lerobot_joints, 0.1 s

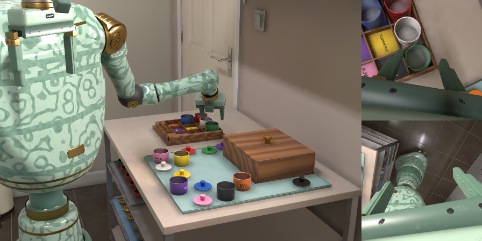R joints 129 53 -89 117 -106 133 -160, 344 -225 480, 0 0 -100, 0 -100 0, 110. L joints -16 31 55 90 38 -104 -83, 123 748 91, -19 52 -83, 93 37 1, 66. Torso joints 395. Base. Camera 1042 -780 670, -55 77 -32, 82 57 -1
{"right_j1.pos": 129.3, "right_j2.pos": 52.6, "right_j3.pos": -89.0, "right_j4.pos": 116.7, "right_j5.pos": -106.4, "right_j6.pos": 133.4, "right_j7.pos": -160.4, "right_grip.pos": 100, "left_j1.pos": -16.1, "left_j2.pos": 31.2, "left_j3.pos": 55.0, "left_j4.pos": 90.1, "left_j5.pos": 38.0, "left_j6.pos": -104.4, "left_j7.pos": -82.8, "left_grip.pos": 60, "t1.pos": 395.4, "forward.pos": 0.0, "left.pos": 0.0, "turn_left.pos": 0.0}

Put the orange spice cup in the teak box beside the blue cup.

{"right_j1.pos": 129.3, "right_j2.pos": 52.6, "right_j3.pos": -89.0, "right_j4.pos": 116.6, "right_j5.pos": -106.4, "right_j6.pos": 133.3, "right_j7.pos": -160.4, "right_grip.pos": 100, "left_j1.pos": -12.8, "left_j2.pos": 28.6, "left_j3.pos": 53.5, "left_j4.pos": 98.3, "left_j5.pos": 40.7, "left_j6.pos": -114.3, "left_j7.pos": -79.8, "left_grip.pos": 60, "t1.pos": 395.4, "forward.pos": 0.0, "left.pos": 0.0, "turn_left.pos": 0.0}
